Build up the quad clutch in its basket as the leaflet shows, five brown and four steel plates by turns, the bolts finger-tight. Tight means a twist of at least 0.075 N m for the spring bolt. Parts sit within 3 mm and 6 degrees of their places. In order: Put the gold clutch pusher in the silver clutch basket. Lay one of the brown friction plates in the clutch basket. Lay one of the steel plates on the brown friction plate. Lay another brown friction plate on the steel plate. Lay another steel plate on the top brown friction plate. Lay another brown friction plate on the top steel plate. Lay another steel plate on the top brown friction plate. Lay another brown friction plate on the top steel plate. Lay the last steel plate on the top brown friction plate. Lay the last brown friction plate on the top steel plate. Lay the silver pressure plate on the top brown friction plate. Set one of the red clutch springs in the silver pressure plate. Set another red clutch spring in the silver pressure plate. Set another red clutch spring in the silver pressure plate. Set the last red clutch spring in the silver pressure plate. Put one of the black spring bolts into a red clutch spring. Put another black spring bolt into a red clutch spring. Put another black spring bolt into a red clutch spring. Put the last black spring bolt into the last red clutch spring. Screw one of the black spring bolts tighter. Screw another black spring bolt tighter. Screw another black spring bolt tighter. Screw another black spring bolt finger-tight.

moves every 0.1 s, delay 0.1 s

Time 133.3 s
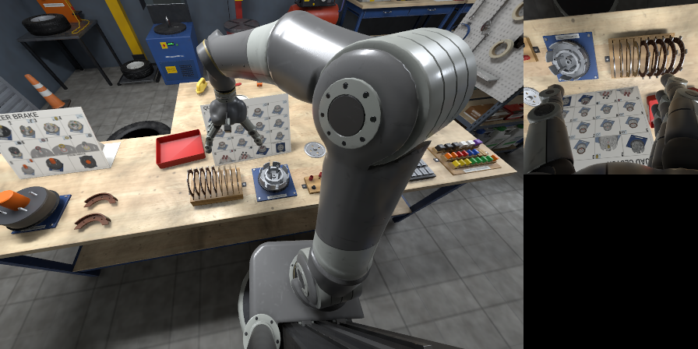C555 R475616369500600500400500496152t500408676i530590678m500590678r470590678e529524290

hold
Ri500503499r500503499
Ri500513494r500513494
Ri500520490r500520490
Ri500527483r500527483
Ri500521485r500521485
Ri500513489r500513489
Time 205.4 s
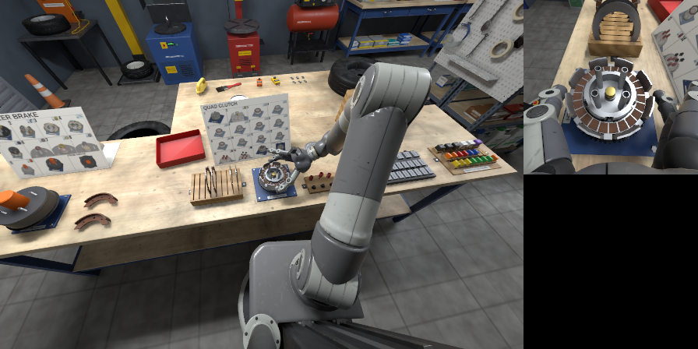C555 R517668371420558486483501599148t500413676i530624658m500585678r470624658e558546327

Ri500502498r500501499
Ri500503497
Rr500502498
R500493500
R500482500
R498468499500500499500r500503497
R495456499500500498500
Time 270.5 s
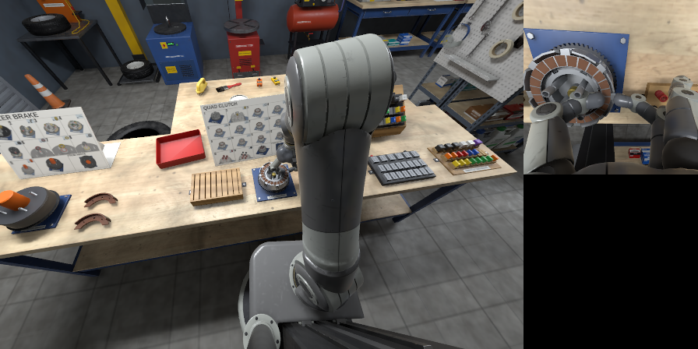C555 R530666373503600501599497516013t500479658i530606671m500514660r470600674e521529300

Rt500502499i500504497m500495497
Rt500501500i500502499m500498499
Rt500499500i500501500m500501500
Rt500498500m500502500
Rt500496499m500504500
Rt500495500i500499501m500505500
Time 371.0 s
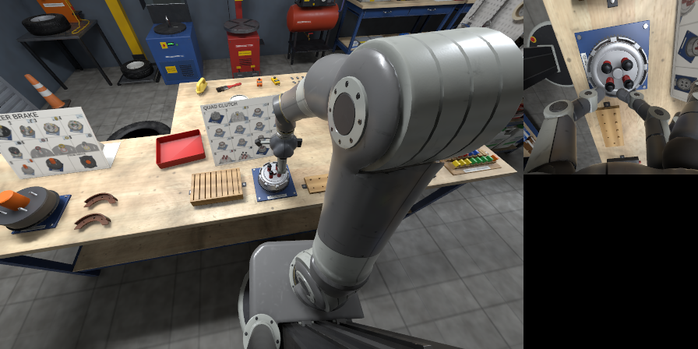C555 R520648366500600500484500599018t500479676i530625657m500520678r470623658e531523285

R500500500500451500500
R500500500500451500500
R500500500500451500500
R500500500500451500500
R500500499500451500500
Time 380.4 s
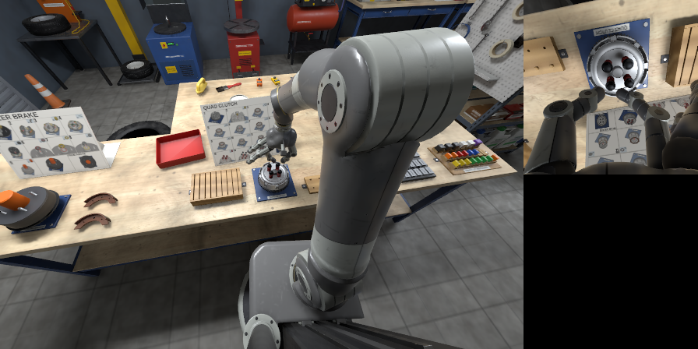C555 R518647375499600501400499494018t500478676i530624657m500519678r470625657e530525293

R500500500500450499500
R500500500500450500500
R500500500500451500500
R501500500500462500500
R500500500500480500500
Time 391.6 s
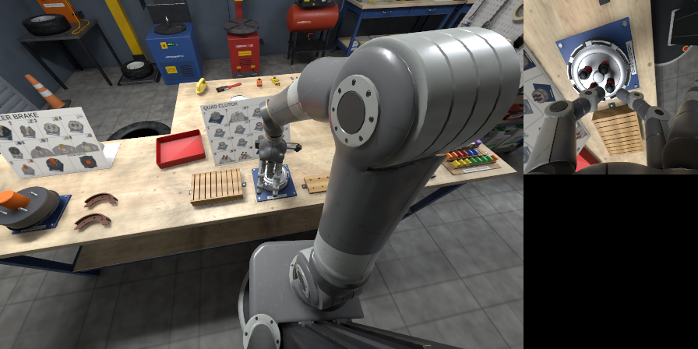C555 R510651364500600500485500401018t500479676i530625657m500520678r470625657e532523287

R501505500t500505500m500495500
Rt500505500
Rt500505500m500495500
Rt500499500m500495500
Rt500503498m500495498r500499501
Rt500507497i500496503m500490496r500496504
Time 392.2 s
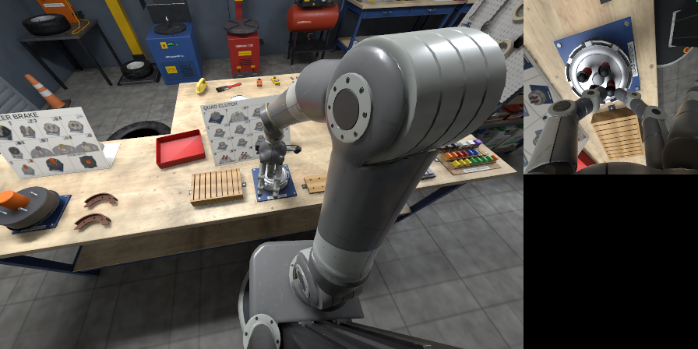C555 R511653364500600500486500401011t500481676i530625657m500515679r470625657e531524289

Rt500511496i500492507m500486494r500492506
Ri500493506m500487494r500492507
R500500500500508500500t500511496i500492506m500487494r500492506
R500500500500520500500t500510496i500492506r500492506
R500500500500533500500i500492505r500492506
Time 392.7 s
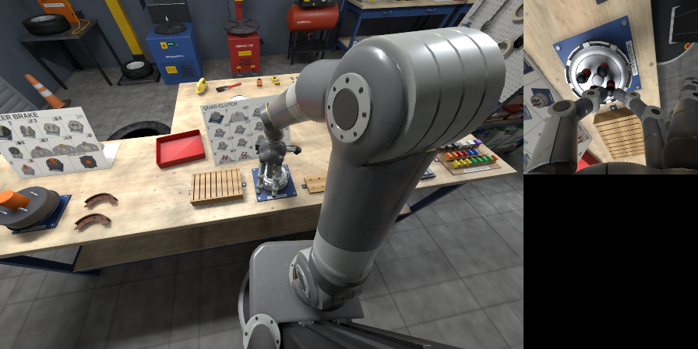C555 R511653364500600500471500404008t500483676i530613666m500514677r470611668e531524289

R499500500500543500500i500492505
R499500500500547500500i500493505
R499500500500548500500i500492505m500487495
R499500500500548500500i500496502
R499500500500548500500i500501499r500499500
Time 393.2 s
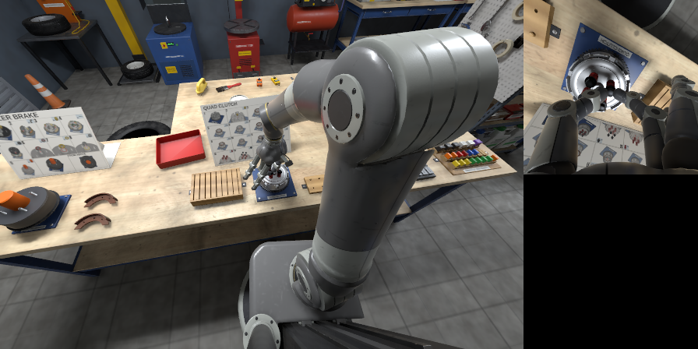C555 R510653365500600500412500453008t500483676i530603673m500514677r470609670e530524289

R499500500500548500500i500499500
R500500500500548500500
R500500500500548500500i500496502r500495503
R499500500500548500500i500496502r500493504
R499500501500548500500
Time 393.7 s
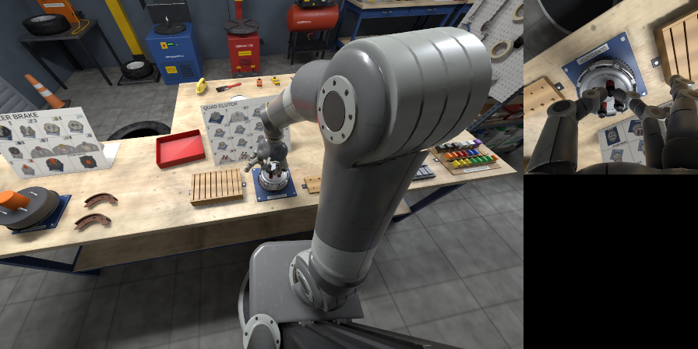C555 R510653365500600500414500550008t500483676i530600674m500514677r470603673e529524289

R500500501501548500500
R500500500501548500500i500498501r500497501
R500500500500548500500
R500500501500548500500
R500500501500548500500i500499500r500497501
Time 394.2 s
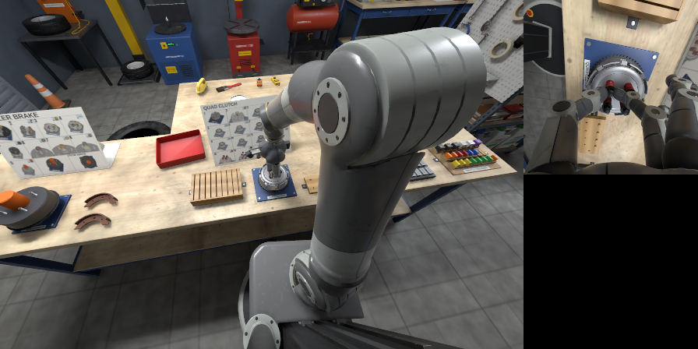C555 R511653365500600500480500598008t500483676i530597676m500514677r470598675e528524288

R500500500500548500500
R500500500500548500500i500498500r500497501
R500500500500548500500
R500500500501548500500e493501498
R500500500501548500500
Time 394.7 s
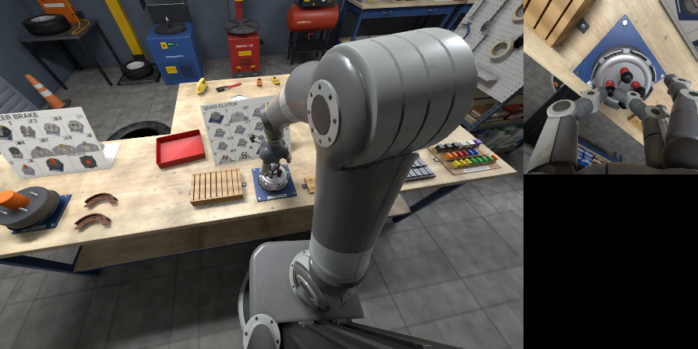C555 R511653365500600500566500575008t500483676i530594676m500514678r470595676e526524288

R500500500500548500500
R500500500500548500500
R500500500500549500500
R500500500501550500500
R500501500501550500500
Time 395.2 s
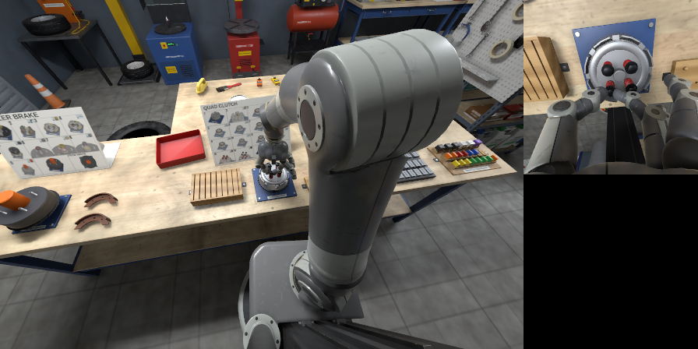C555 R511653365501600500600499491008t500483676i530594676m500514678r470594676e523524287

R500500500500550500500
R500500500500551500500
R500501500500551500500
R500501500501548500500
R500500500500539500500
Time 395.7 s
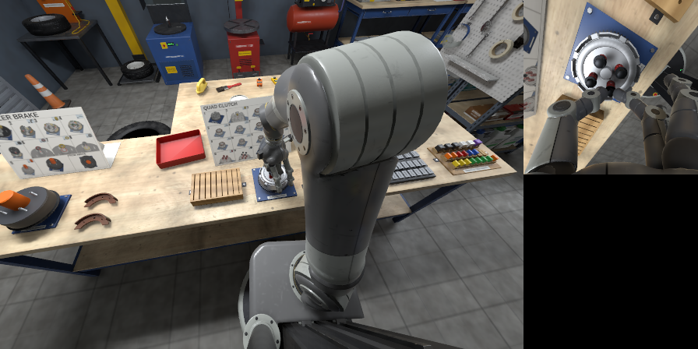C555 R511653364501600500549500413008t500483676i530594676m500514678r470594676e521525287

R500500500500529500500t500507497m500491496
R500501500500515500500t500502499m500497499
Rt500499500m500501500
Rt500498500m500502500
Rt500497500m500503500
Rt500497500
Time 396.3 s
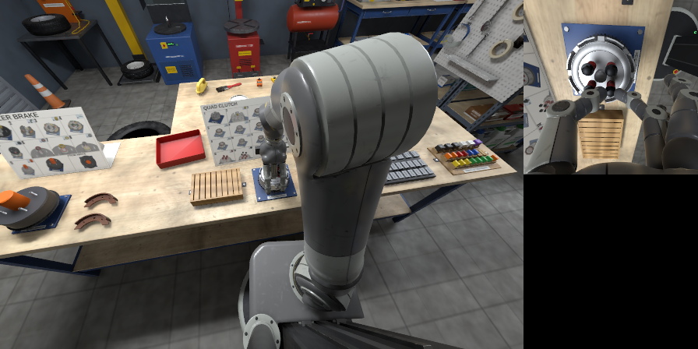C555 R511654364501600500515500401011t500482676i530594676m500516678r470594676e519525286

R500500500t500497500i500502499m500502500r500502499
Rt500497500
R500498500t500497501
R500492500t500496501
R500487501500498500500
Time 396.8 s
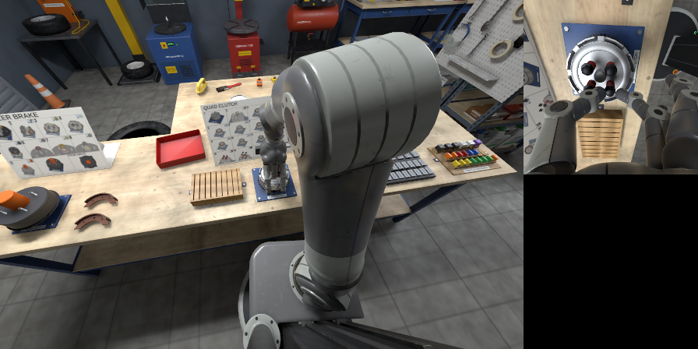C555 R511653364501600500516500401016t500479675i530596675m500518678r470596675e519525286

R500488501500487500500t500499500i500511495r500511494
R500491502500475501500i500519489m500501500r500519489
R500495503500463501500t500501500i500519488r500520488
R500499504500456500500i500515490r500516489
R500500505500454500500i500510493r500510492
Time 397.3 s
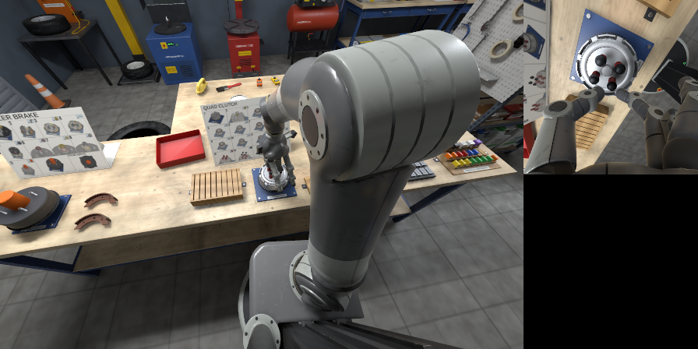C555 R510648365500600500557500418018t500478676i530615665m500519678r470616664e523524284

R500500505500453500500i500507495r500506495
R500500506500453500500i500503497r500504497
R499500506500453500500i500502498
R499500507500453500500
R499500507500453500500i500501499
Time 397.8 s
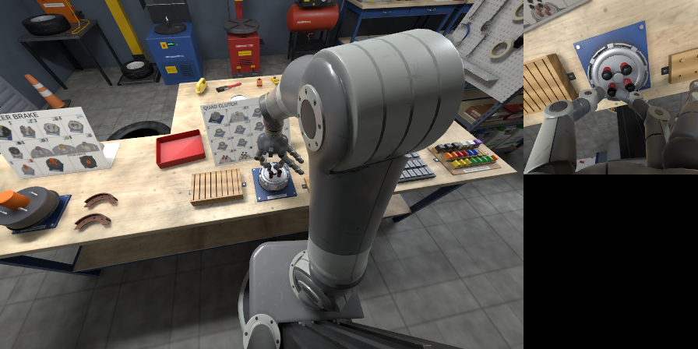C555 R510648368500600500600500494018t500478676i530624658m500519678r470625657e523524287

R499500507500453500500
R499500506500453500500
R499500506500452501500
R499500506500451501500e499502504
R499500505500451500500
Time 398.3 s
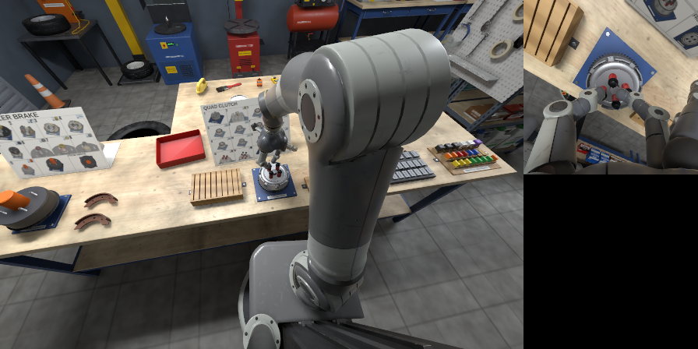C555 R510648372500600500565500576018t500478676i530624657m500519678r470624657e524525290

R498500504500451500500
R500499503500451500500
R500500502500451500500
R499500501500451500500
R499500500500451500500
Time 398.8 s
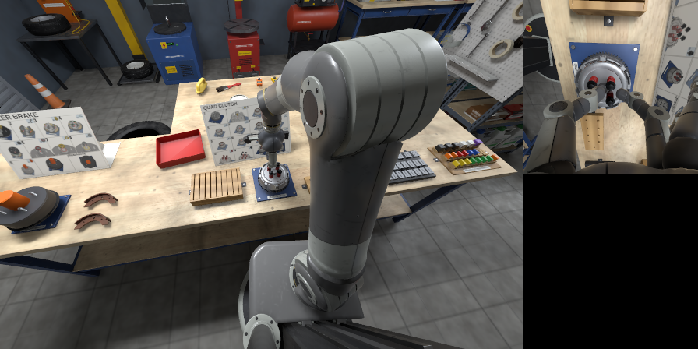C555 R509648374500600500476500597018t500478676i530625657m500519678r470624657e525525292

R500500500500451501500
R501500500500451501500
R500500500500451500500
R500500499500451500500
R500500499500451500500
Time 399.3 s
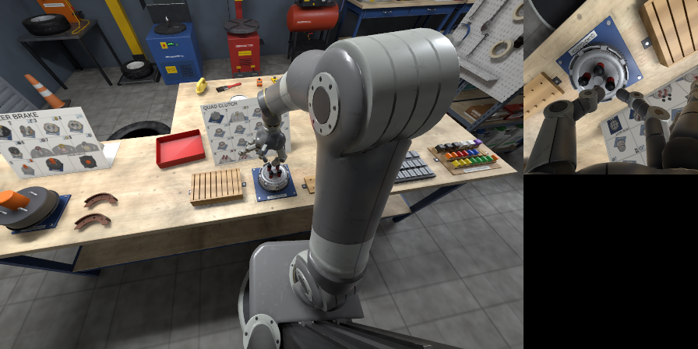C555 R509648374500600500407500537018t500478676i530625657m500519678r470624657e527525293

R500499500500452500500
R500499500500452500500
R500500500500455500500
R500500499500463500500
R500500500500475500500
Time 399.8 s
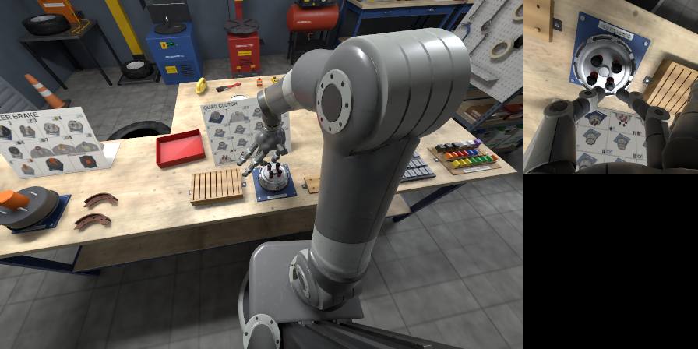C555 R509648374500600500416500445018t500478676i530625657m500519678r470624657e530525293

R500500500500489500500
hold
hold
R500507500500498500500
R500514501501496500500
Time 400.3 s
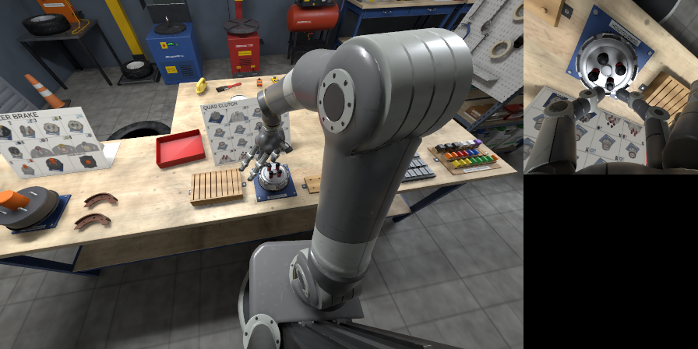C555 R509649374500600500423500436018t500478676i530625657m500519678r470624657e530525294

R500514501501497500500
R500509500t500504500m500497500
Rt500505500m500496500
R500501500t500505500m500496500
Rt500501500m500496500
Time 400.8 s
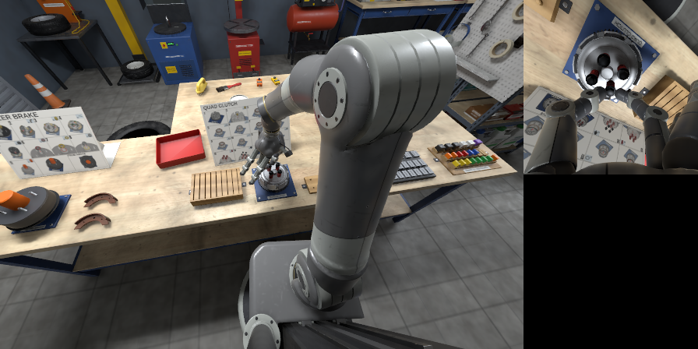C555 R509653374500600500425500434012t500481676i530625657m500517678r470624657e530526296

Rm500500501
Rt500504498i500498501m500495498r500499501
Rt500508497i500493506m500490496r500496504
Rt500511496i500493506m500486494r500491507
R500500500500502500500i500492506r500491507
R500500500500511500500i500492506r500492506
R500500500500523500500i500492505r500492505
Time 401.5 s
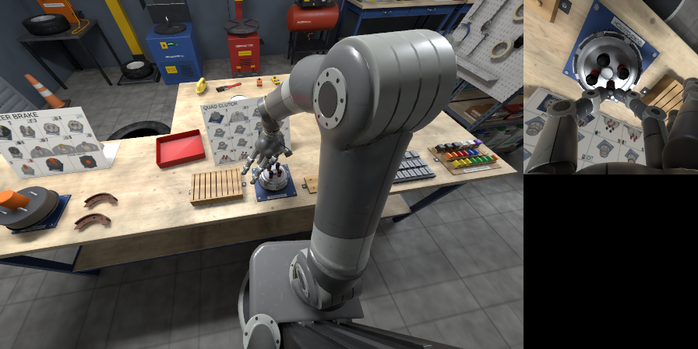C555 R509653374500600500420500440008t500483676i530614665m500514677r470615665e530526296

R500500500500536500500i500492505r500492505e492500499
R500500500500546500500i500492505r500492505
R500501500500549500500i500492505r500492505
R500500500500550500500i500492505r500492505
R500500501500550500500i500491504r500492504
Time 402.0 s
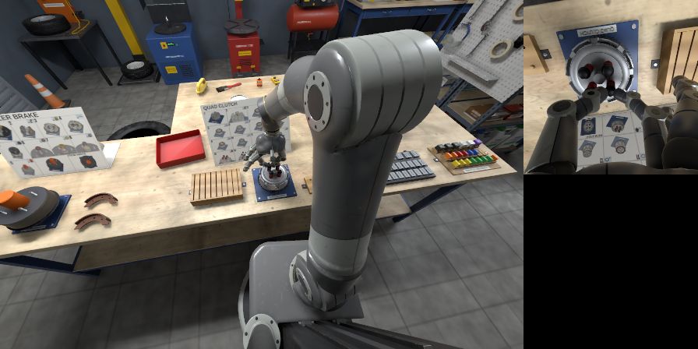C555 R509653374500600500400500510008t500483676i530604672m500514677r470603672e527526296

R500501501500550500500i500493504
R500500501500550500500
R500500501500550500500i500497501r500497501
R500501501500550500500
R500501501500550500500
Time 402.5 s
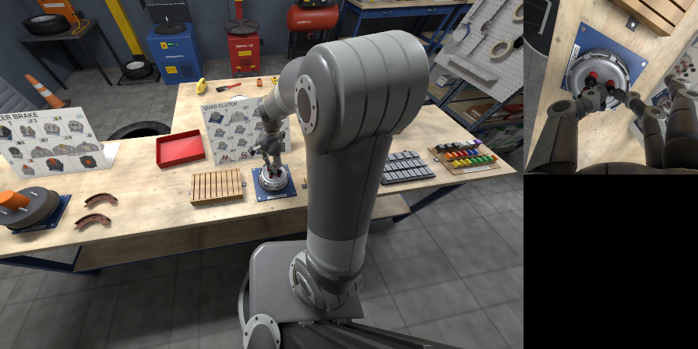C555 R509653374500600500452500588008t500483676i530594676m500514677r470596676e524527296

R500500501500550500500
R500500501501550500500
R500501501501550500500e490501497
R500501501500550500500
R500501501500550500500
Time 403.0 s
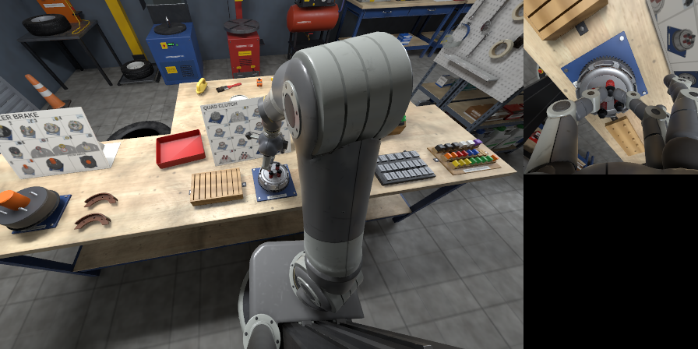C555 R509654374500600500544500590008t500483676i530594676m500514677r470595676e520527295

R500501501500550500500
R500501501500550500500
R500501501500551500500
R500501501501552500500
R500501501501553500500
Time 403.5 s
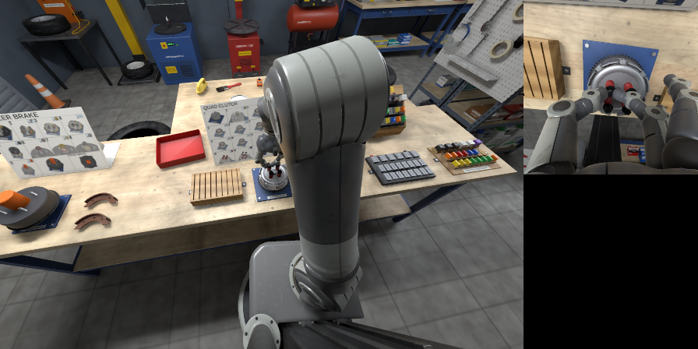C555 R509653374500600500599500514008t500483676i530594676m500514677r470595676e516528294

R500501501500553500500
R501501501500553500500
R501501500500553500500e483504497
R500501500500552500500
R500501500500549500500
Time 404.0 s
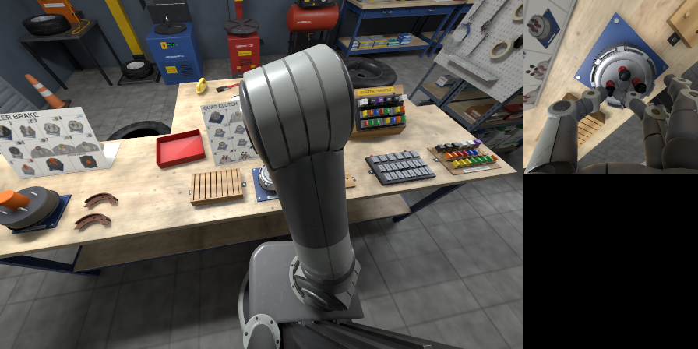C555 R509654374500600500564500423008t500483676i530594676m500514677r470595676e509529292

R501501500501540500500
R501501500500527500500t500506498m500492497
R501501500500513500500t500501499m500498499
Rt500499500m500501500
R501501500t500497500m500502500
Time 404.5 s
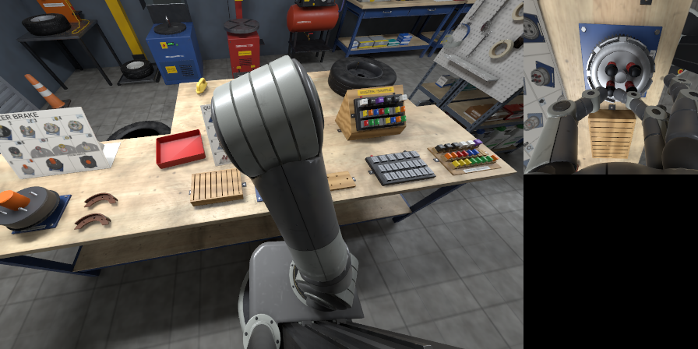C555 R509654374500600500515500401009t500482676i530594676m500515677r470595676e502531291

Rt500497500m500503500
hold
Ri500502499m500503501r500502499
Rm500504501
R501499500
R501493499
R501487499500496500500m500504501
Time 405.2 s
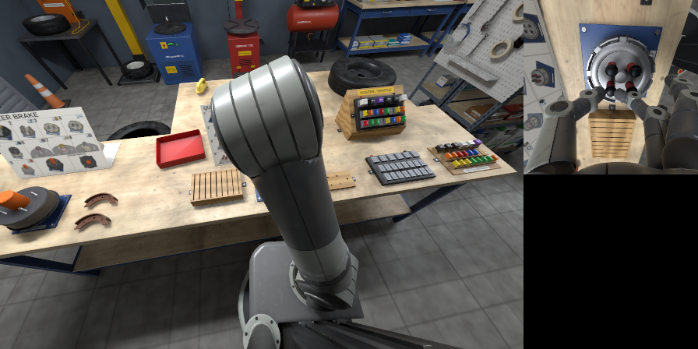C555 R509653374500600500515500401015t500479676i530595675m500517677r470596675e503531290

R501486499500486500500i500509496m500502501r500508496
R502490499500473500500i500518490r500518490
R504495498500459500500t500499500i500520488r500520488
R506499496500450500500i500517488r500517488
R507500496500448500500i500511492r500511491
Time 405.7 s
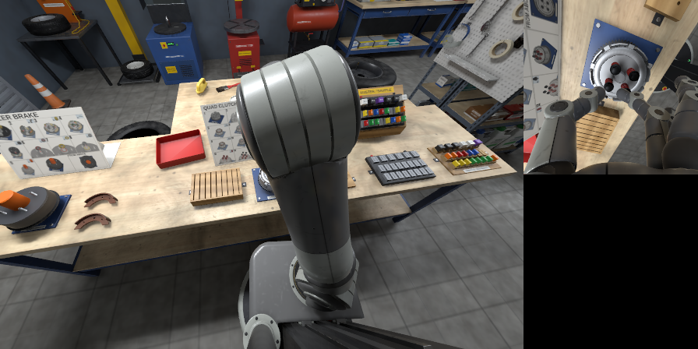C555 R511648373500600500561500421018t500479676i530614665m500520678r470614665e512527288

R507500496500448500500i500508494r500507494
R507500495500448500500r500504497
R508500494500449500500r500503498
R509500494500450500500
R508500494500450500500
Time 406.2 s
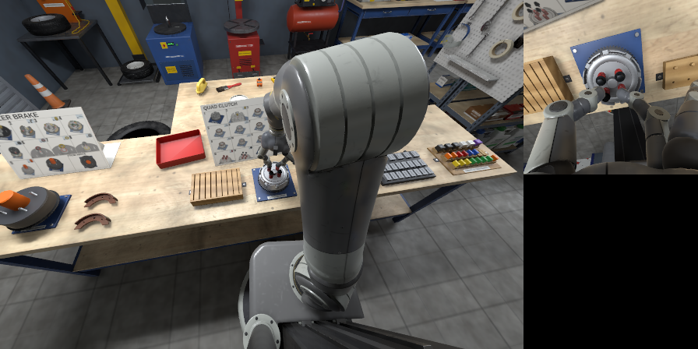C555 R514648370500600501600500498019t500478676i530625657m500520678r470625657e520525287

R507499495500451500500
R507500495500451500500
R507500495500451500500
R506500496500451500500
R505500497500451499500
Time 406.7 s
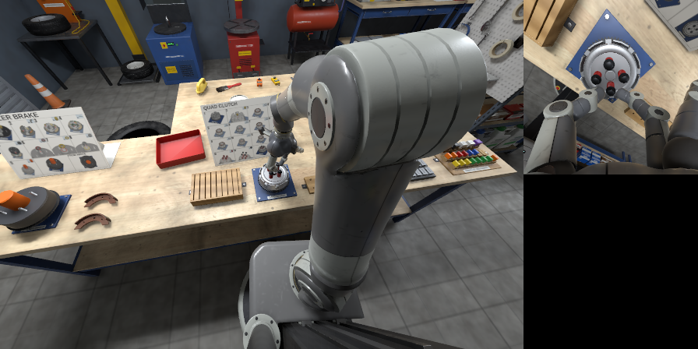C555 R518648368499600501559500581019t500478676i530624657m500520678r470625657e526523286

R503500498500451499500
R502500498500451500500
R501500498500451500500
R501500499500452500500
R500500500500452499500
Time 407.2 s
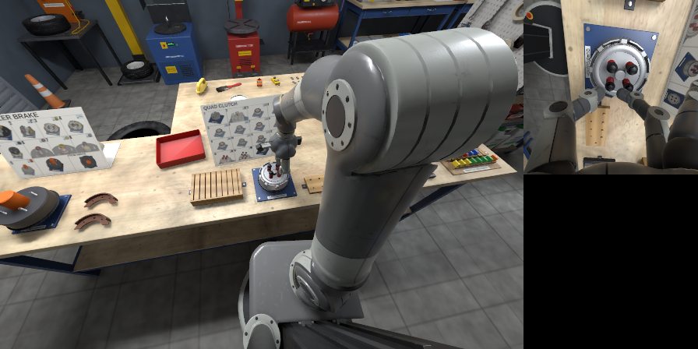C555 R520648366499600501468499595019t500478676i530624657m500520678r470625657e529523285

R500500500500451499500
R500500500500451500500
R500500499500451500500
R500500499500451500500
R500500500500451499500e498501500
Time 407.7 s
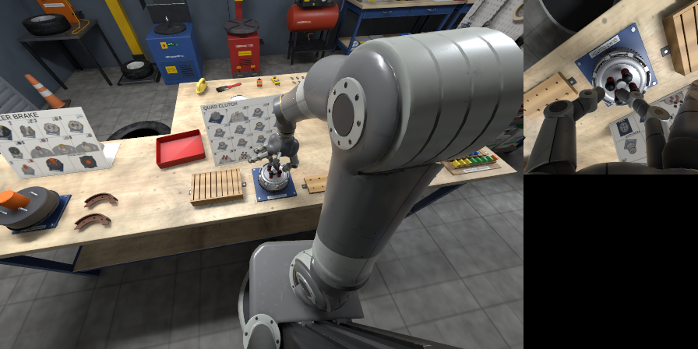C555 R520648366499600501402499521019t500478676i530624657m500520678r470625657e531523285

R500500500500451499500
R499500500500454500500
R501500500500463500500
R501500500500474500500
R500500500500487500500
